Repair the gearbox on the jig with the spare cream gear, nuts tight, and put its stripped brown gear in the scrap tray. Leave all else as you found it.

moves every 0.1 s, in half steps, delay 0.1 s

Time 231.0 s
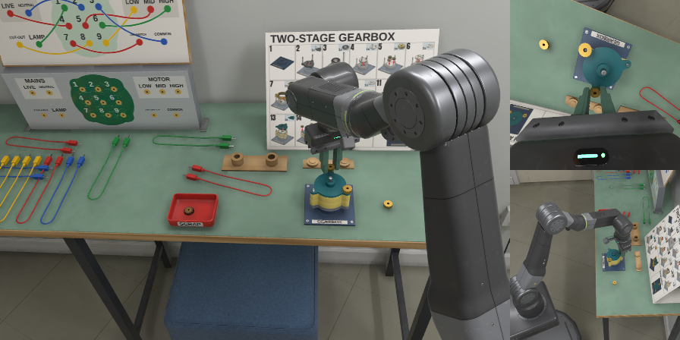C545 R529695436500600500400500493019e549588359

R501500498500620500500
R501498498500620500500
R501498498500618500500
R501500498500618500500
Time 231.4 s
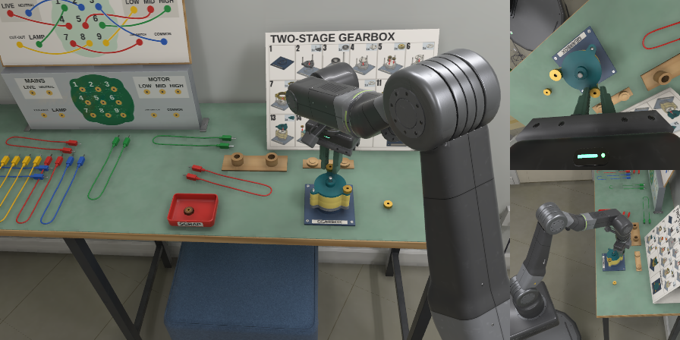C545 R529695436500600500425500566019e549588359

R501498498500620500500
R501498498500620500500
R501498498500620500500
R501498498500612500515
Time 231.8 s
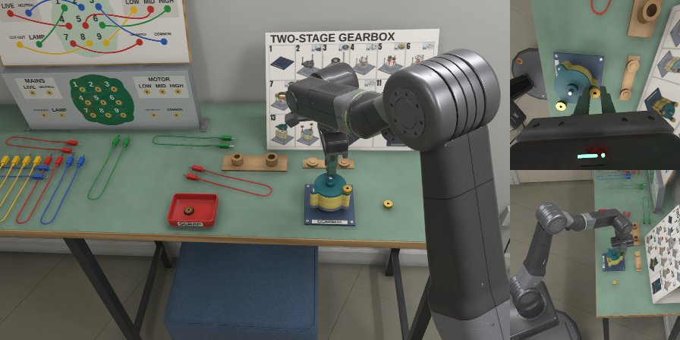C545 R529695436500600500504500600019e549588359

R501498498500570500507
hold
hold
hold
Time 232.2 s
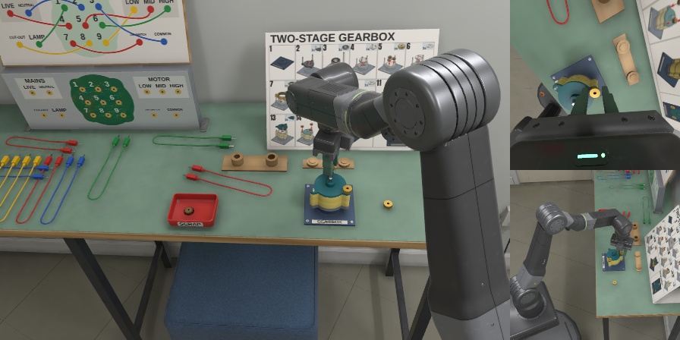C545 R529695436500600500545500589026e549588358

R501500498500500500500
hold
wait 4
R501498498500450500500
R501498498500400500500
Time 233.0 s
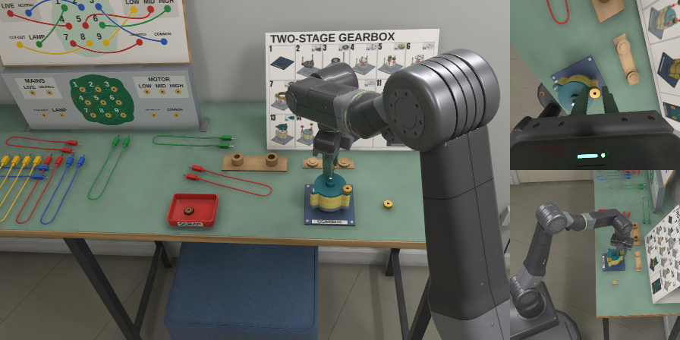C545 R529695436500600500532500595026e549588359

R501498498500382500500
R501498498500382500500
R501498498500380500500
R501500498500380500500
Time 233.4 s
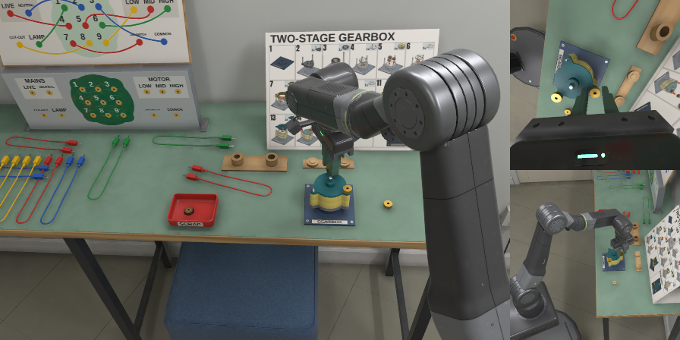C545 R529695436500600500446500584026e549588358

R501500498500382500500
R501498498500382500500
R501498498500380500500
R501498498500380500500
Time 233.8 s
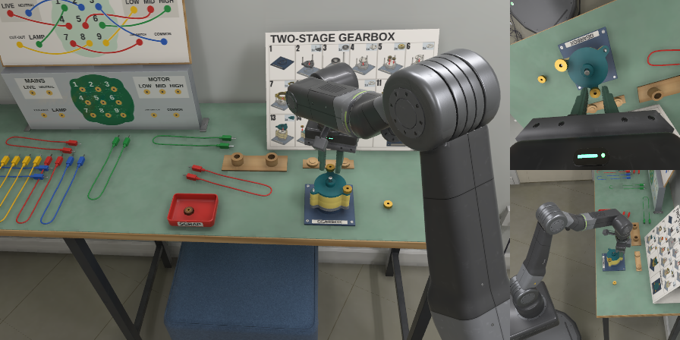C545 R529695435500600500401500510026e549588358

R501498498500380500500
R501498498500380500500
R501500498500382500500
R501500498500382500500
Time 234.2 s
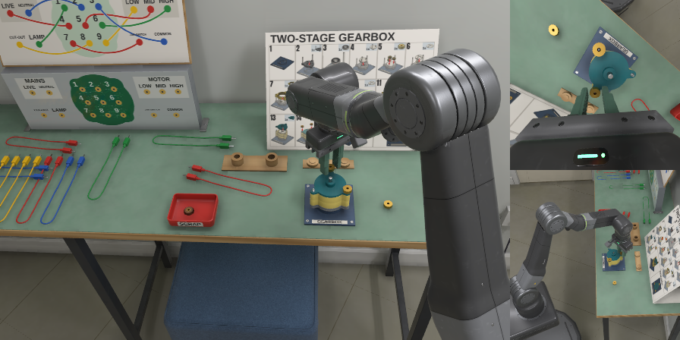C545 R529695435500600500430500428026e549588359

R501498498500380500500
R501498498500380500500
R501498498500382500500
R501498498500382500500
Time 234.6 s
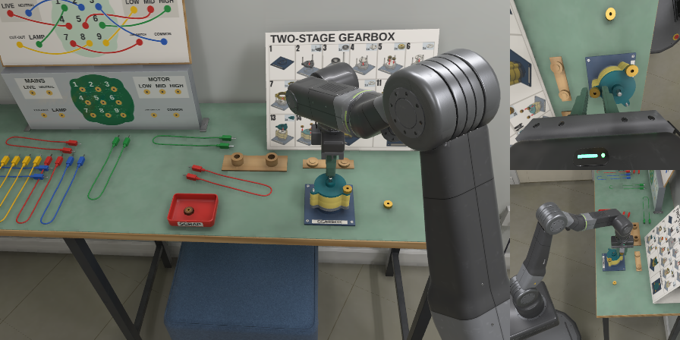C545 R529695435500600500512500401026e549588359

R501498498500380500500
R501500498502380501500
R501500498502380501500
R501498498500380500500
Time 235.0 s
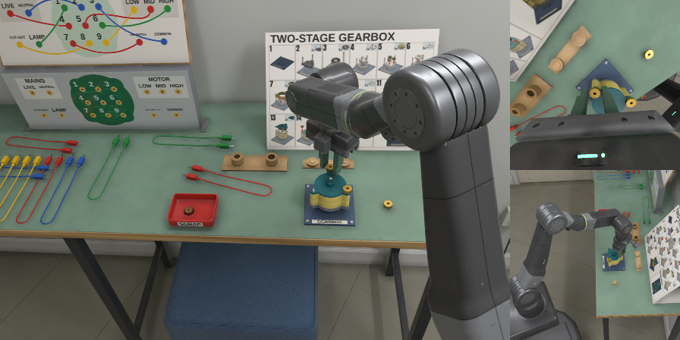C545 R529695435500600500586500448026e549588359

R500498500500382500500
R501498498500390500474
R501498498500430500500
hold
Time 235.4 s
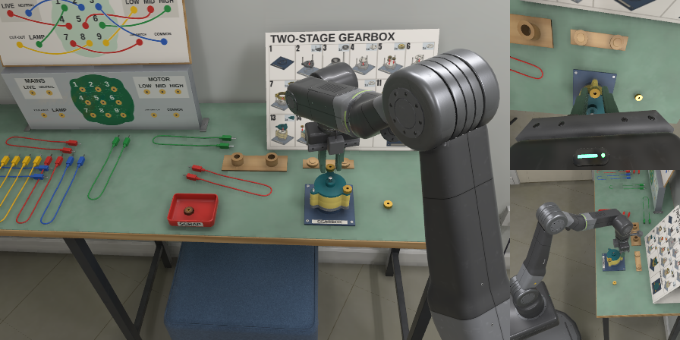C545 R529695435500600500598500520022e548588359

hold
R501500498502500501500
hold
hold
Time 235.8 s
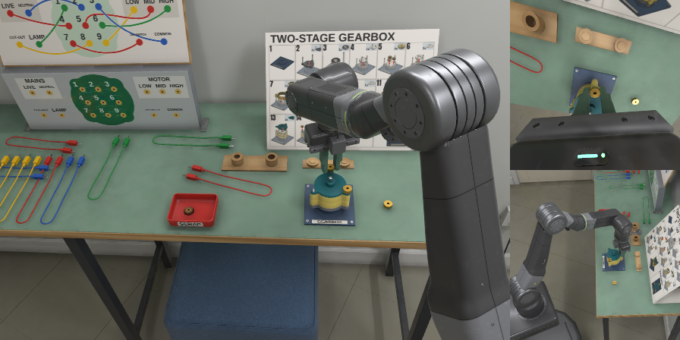C545 R529695436500600500598500521019e549588358

R501500498500550500500
R501500498500600500500
R501500498500618500500
R501500498500620500500
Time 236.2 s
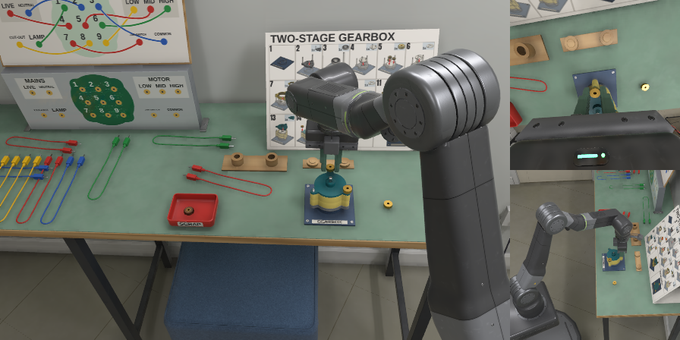C545 R529695436500600500593500463019e549588359

R501500498500620500500
R501500498500618500500
R501500498500618500500
R501500498500620500500
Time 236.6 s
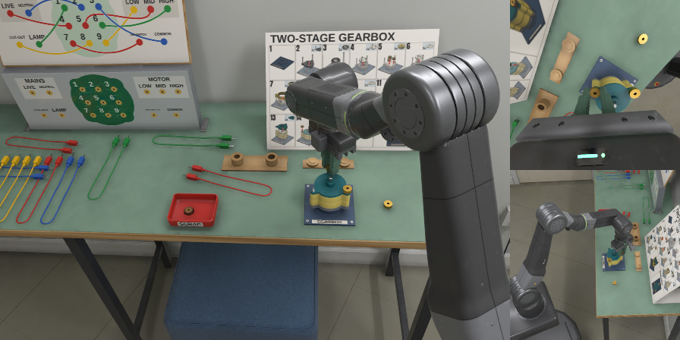C545 R529695436500600500530500404019e548588359

R501500498500620500500
R501500498500620500500
R501500498500620500500
R501500498500620500500
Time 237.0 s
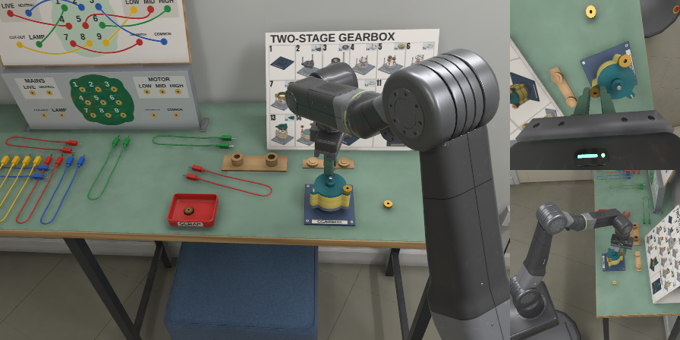C545 R529695436500600500443500418019e548588359

R501500498500618500500
R501500498500618500500
R501500498500620500500
R501500498500620500500
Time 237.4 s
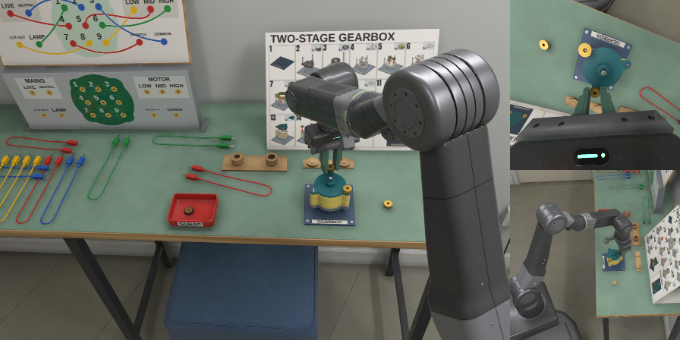C545 R529695436500600500400500493019e549588359

R501500498500620500500
R501500498500620500500
R501500498500618500500
R501500498500618500500
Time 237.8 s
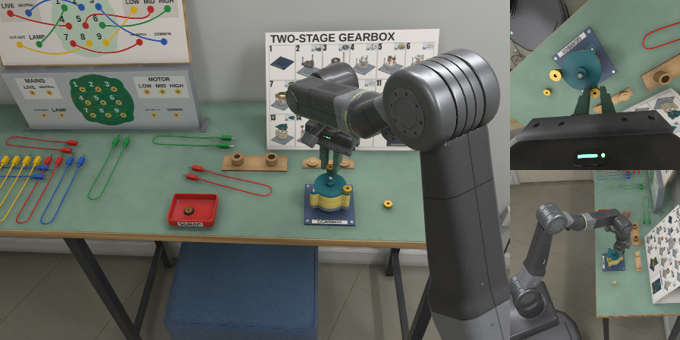C545 R529695436500600500425500566019e549588359

R501500498500620500500
R501500498500620500500
R501500498500620500500
R501500498500610500514
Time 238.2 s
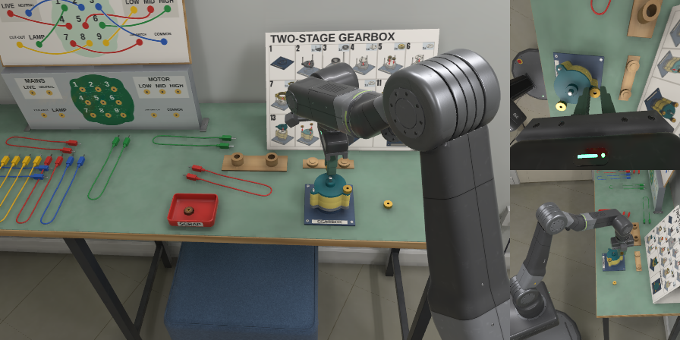C545 R529695436500600500516500599019e549588359

R501500498500568500508
R501500498500526500500
hold
hold
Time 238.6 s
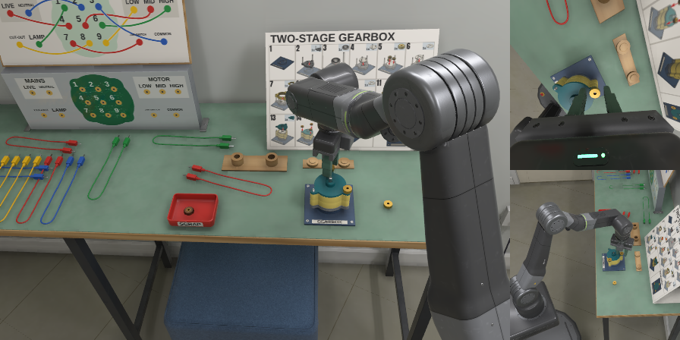C545 R529695436500600500546500589028e549588359

hold
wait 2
R501498498500450500500
R501498498500400500500
R501498498500382500500
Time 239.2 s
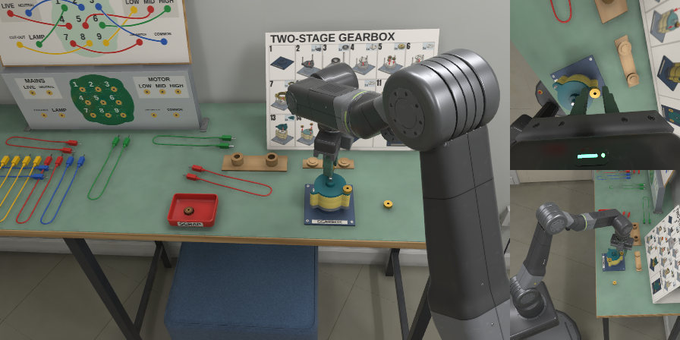C545 R529695436500600500521500598027e549588359

R501498498500380500500
R501498498500380500500
R501498498500380500500
R501500498500380500500
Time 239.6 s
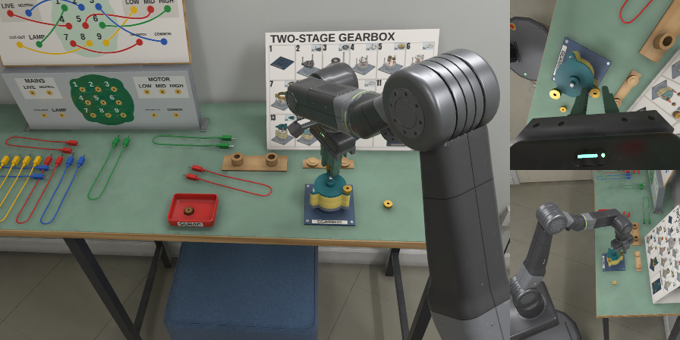C545 R529695436500600500446500584027e549588359

R501500498500382500500
R501498498500382500500
R501498498500380500500
R501498498500380500500
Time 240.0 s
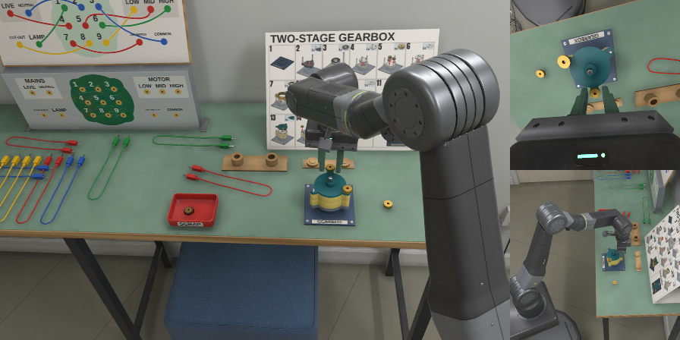C545 R529695436500600500400500499027e549588359

R501500498500382500500
R501498498500382500500
R501498498500380500500
R501498498500380500500
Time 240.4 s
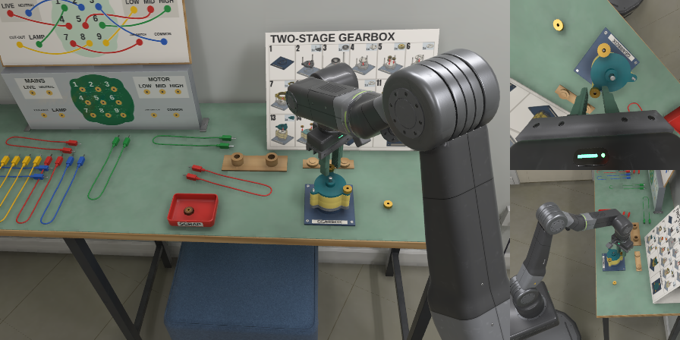C545 R529695435500600500430500429027e549588359

R501500498500380500500
R501500498500380500500
R501498498500382500500
R501498498500382500500
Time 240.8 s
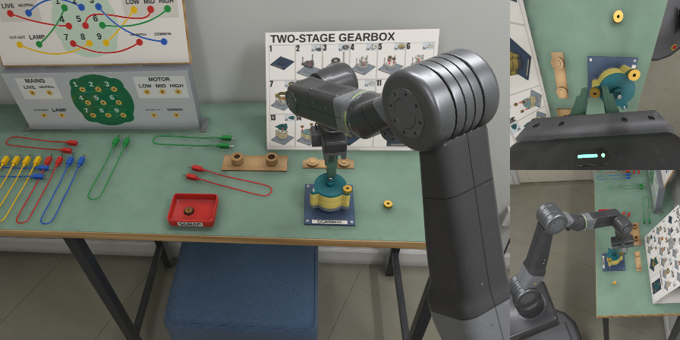C545 R529695435500600500524500403027e548588359

R501498498502380501500
R501498498502380501500
R503498499500382500500
R501500498500382500500
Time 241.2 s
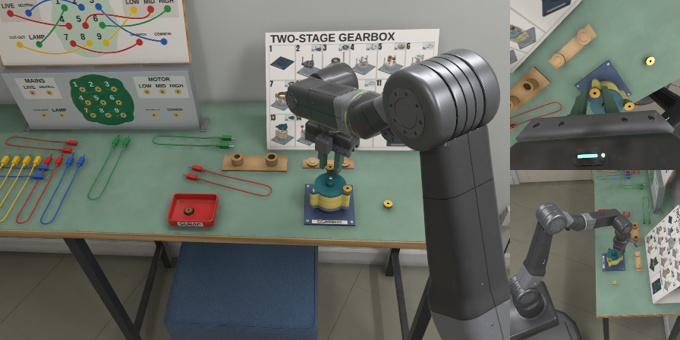C545 R529695435500600500591500458027e549588359

R501500498500388500474
R501498498500430500500
R501498498500476500500
hold
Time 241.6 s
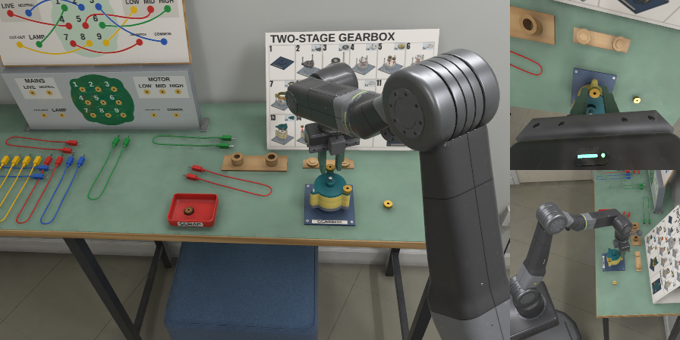C545 R529695436500600500598500521021e548588359

hold
hold
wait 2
R501498498500548500500
R501498498500596500500
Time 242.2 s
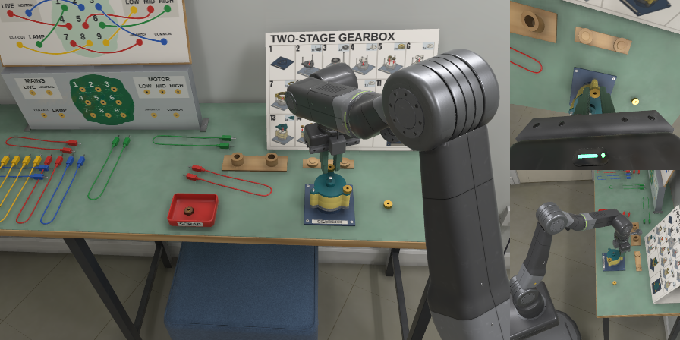C545 R529695435501600500598499521019e548588359

R501498498500614500500
R501498498502616501500
R501498498502616501500
R501500498500616500500
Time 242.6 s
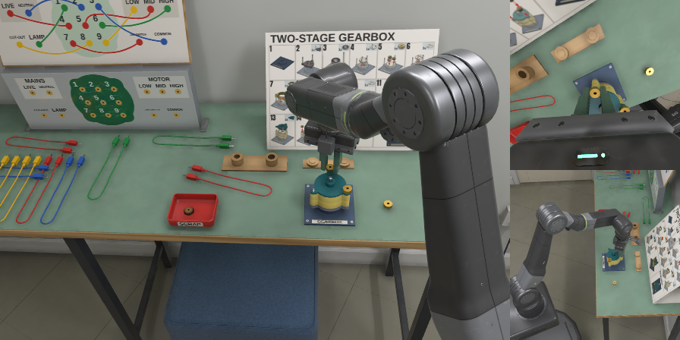C545 R529695435500600500584500445019e548588359

R501500498500616500500
R501500498500616500500
R501498498502616501500
R501500498500616500500
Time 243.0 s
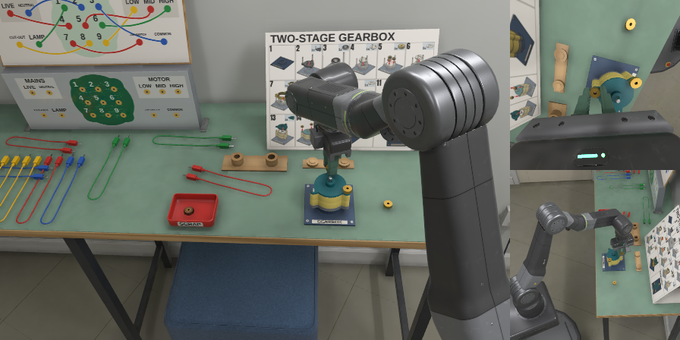C545 R529695435500600500501500400019e549588359

R501500498500616500500
R501500498500616500500
R501498498501614498500
R501498498501614498500
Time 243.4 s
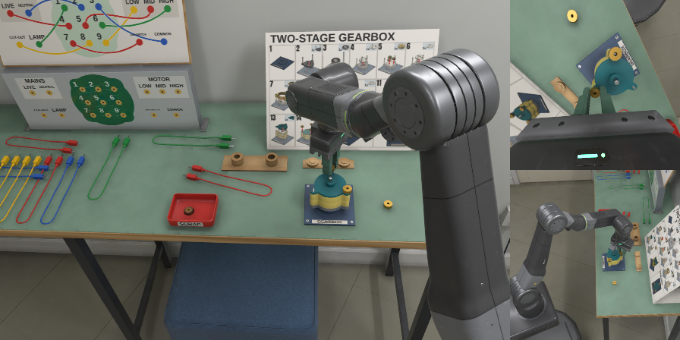C545 R529695436500600500424500435019e549588359

R501500498500616500500
R503500499500616500500
R501500498500616500500
R501498498500616500500
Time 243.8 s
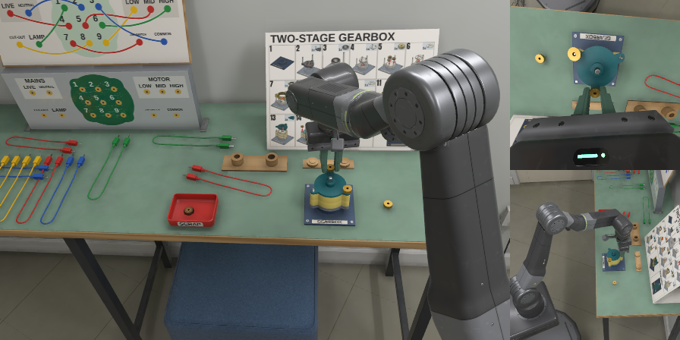C545 R529695436500600500401500516019e549588359

R501498498500616500500
R501500498500618500500
R501500498500618500500
R501498498500618500500
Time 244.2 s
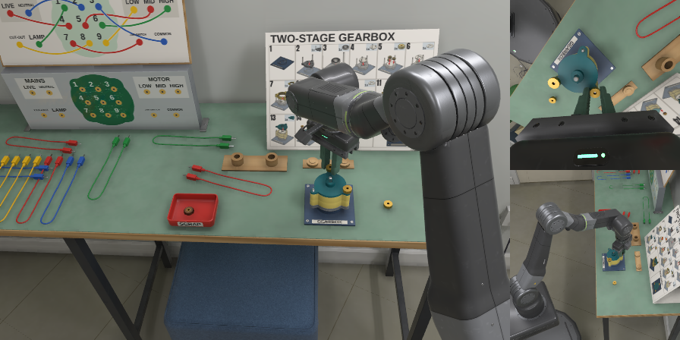C545 R529695436500600500448500586019e549588359

R501500498500618500500
R501500498500618500500
R501500498500618500500
R501498498500610500500
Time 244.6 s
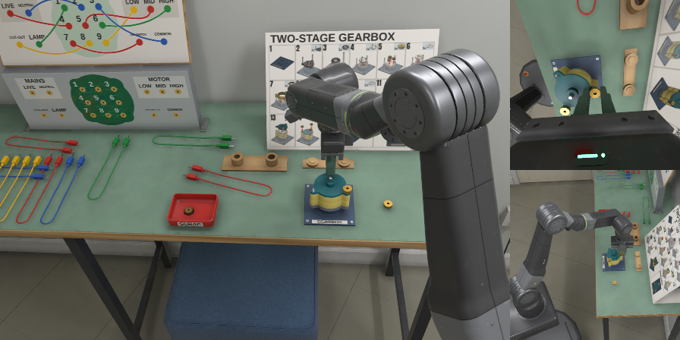C545 R529695436500600500532500595019e549588359

R501498498500570500500
hold
hold
hold
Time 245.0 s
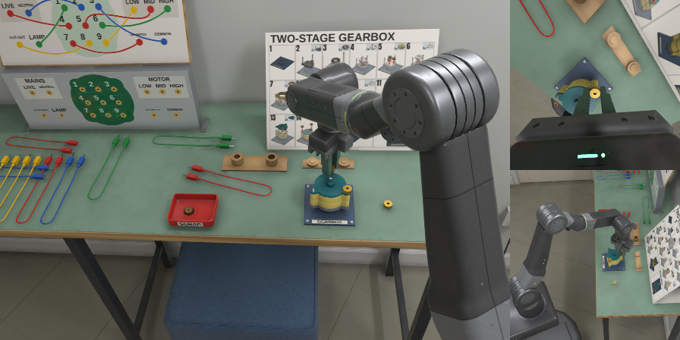C545 R529695436500600500567500574019e549588359

R501498498500502500514
R501498498500502500511
hold
hold
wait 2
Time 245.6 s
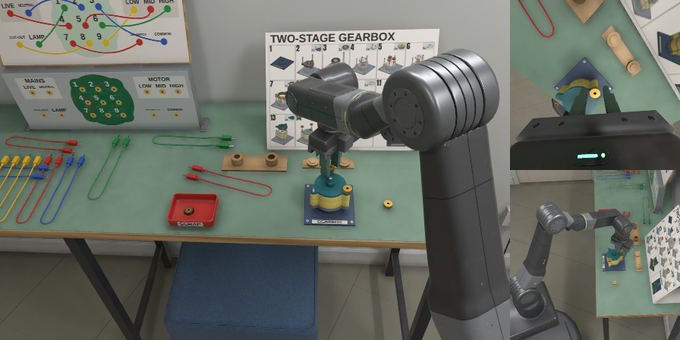C545 R529695436500600500568500573030e548588359

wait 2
R501486498500490500500
R501474498500478500500
R501466498502460501500
R503468499502442501500
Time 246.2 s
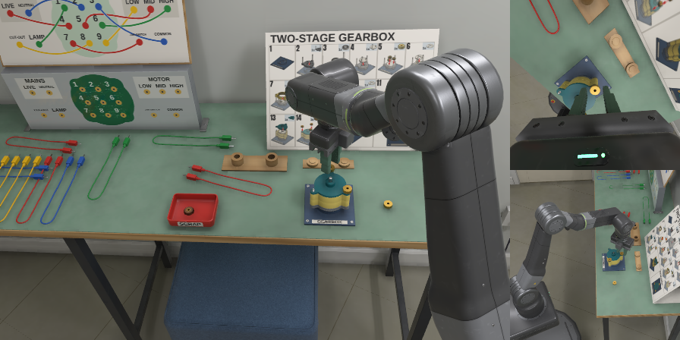C545 R529691435500600500559500581030e549587358

R512480495500422500500
R524494488500406500500
R545500478500398500500
R568500470500394500500
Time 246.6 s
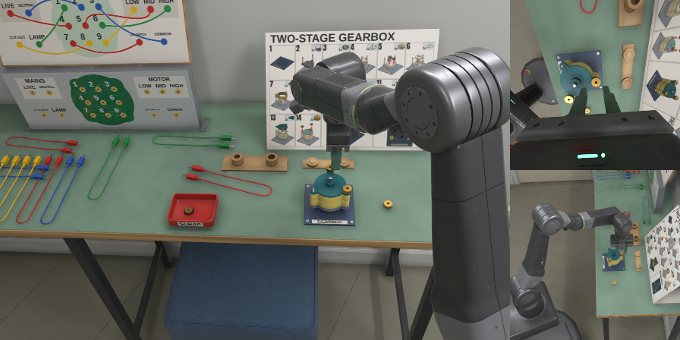C545 R534688433500600500491500600030e553585354

R587506462500394500500
R595516457500394500500
R589534459500396500500
R577550466501400498500
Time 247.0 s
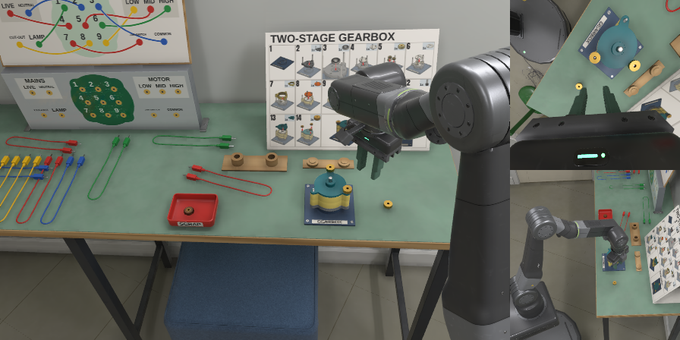C545 R551691426499600500429499571030e559582349

R553556476499414497500
R531554484499430497500
R514540491500450500500
R505524496500470500500
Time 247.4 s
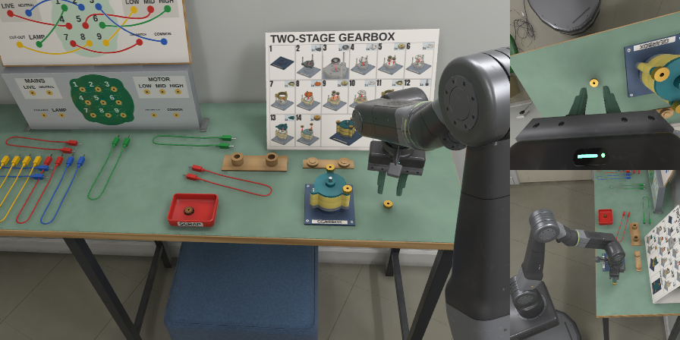C545 R561704421500600500401500515030e562583353

hold
R500502500500496500500
hold
hold
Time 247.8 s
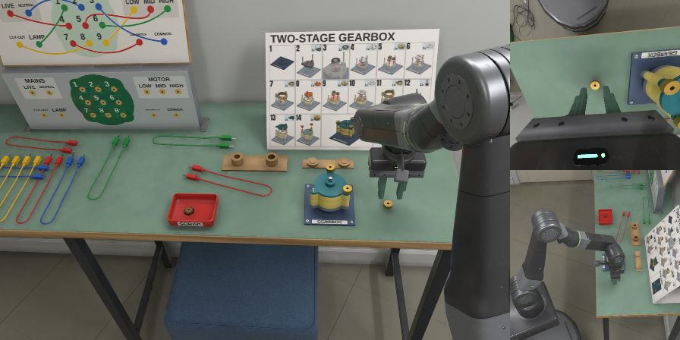C545 R562705422500600500400500509030e562583354

hold
hold
hold
R499498497
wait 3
R499506497
R499514497
R499528497
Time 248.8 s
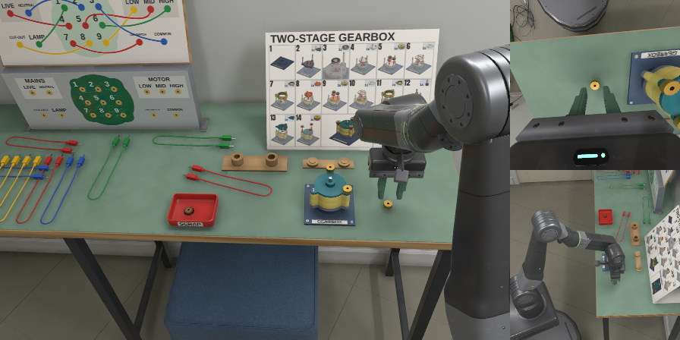C545 R561706421500600500400500509030e561584355

R499536497
R501530498
R501518498
R501508498
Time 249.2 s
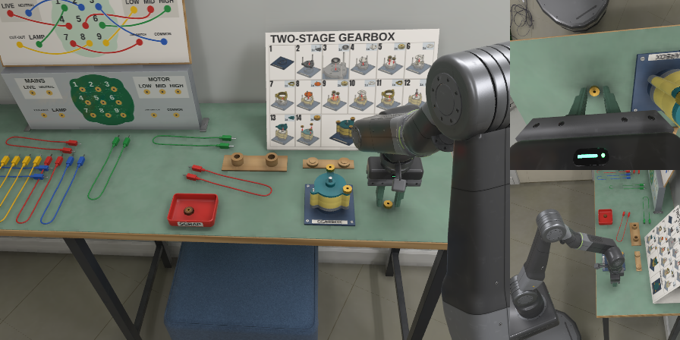C545 R561713421500600499400500509030e560586359

hold
hold
R499498497501500498470
hold
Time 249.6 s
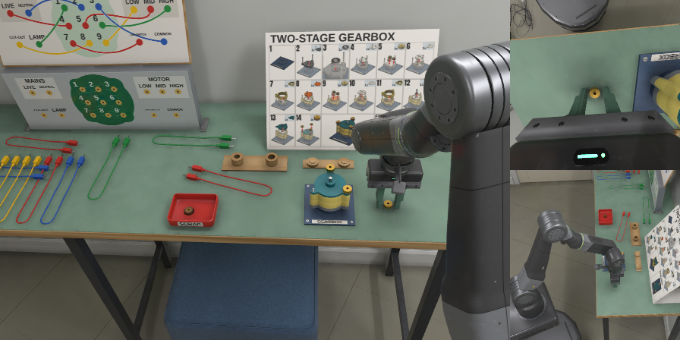C545 R561713421500600500400500509030e560586359

hold
hold
hold
hold
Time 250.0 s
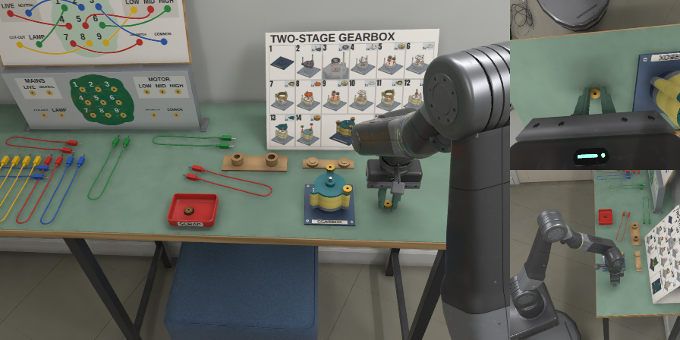C545 R561713421501600500400501509019e560586359

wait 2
R501488498500470500500
R501476498499434502500
R501460498499410502500
R500446500500396500500
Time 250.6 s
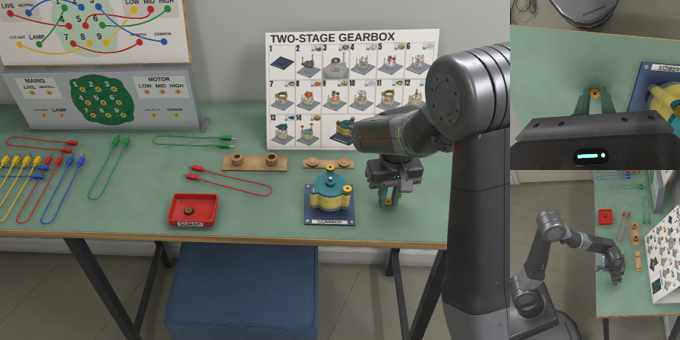C545 R561710421500600499403500477019e561584356

R496434498500388500500
R488430496500386500500
R479430498500386500500
R468436497500386500500
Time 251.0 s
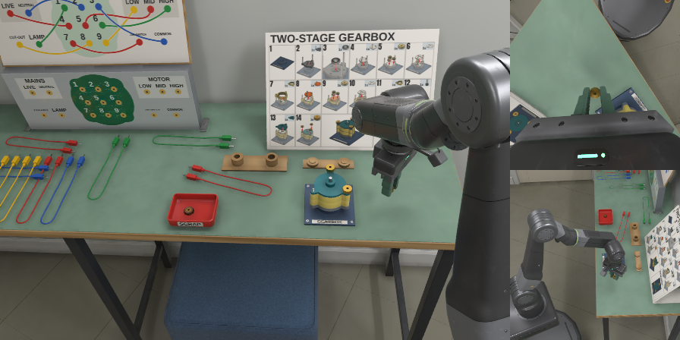C545 R560698421500600500443500418019e562581349

R447452497500386500500
R429468497500386500500
R415482498500386500500
R409492497499386502500
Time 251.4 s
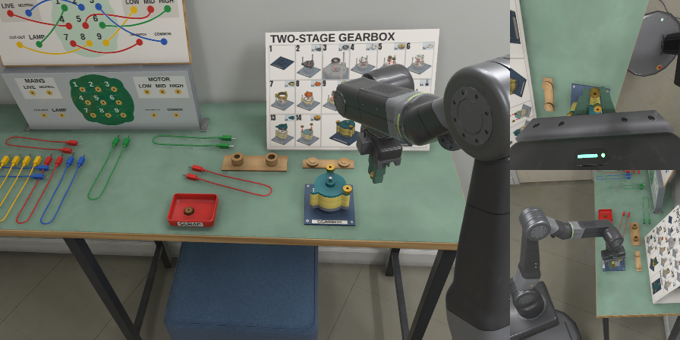C545 R547687421501600500536500407019e559579343

R410498496499386502500
R414500496501386503500
R423498496501386503500
R434498497500390500500
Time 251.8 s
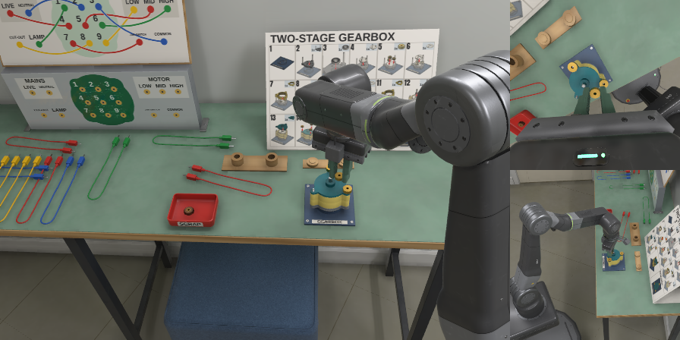C545 R530686421501600500590499457019e553581344

R452500497500402500500
R470498498499422502500
R488498498499456502500
hold
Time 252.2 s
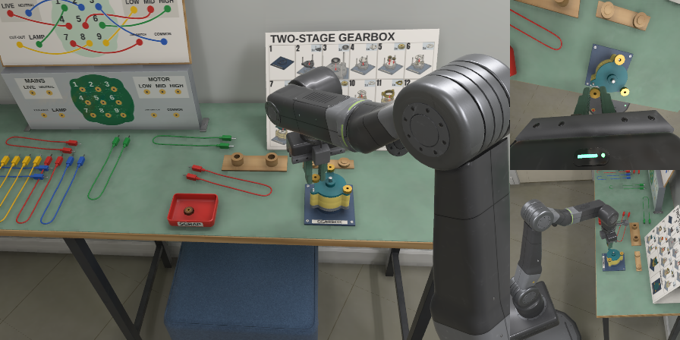C545 R518686420501600500596500528019e548582346

hold
R502498496502500501500
hold
hold
